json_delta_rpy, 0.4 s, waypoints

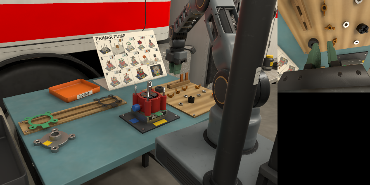R 545 -162 116, 0 1 -100, -99 -12 0, 19. Base. Camera -316 539 466, 80 -46 -39, -49 -87 1

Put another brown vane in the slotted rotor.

{"arm": {"position": {"x": 65.3, "y": -98.6, "z": -29.3}, "rotation": {"roll": -0.3, "pitch": -0.4, "yaw": 0.0}}}
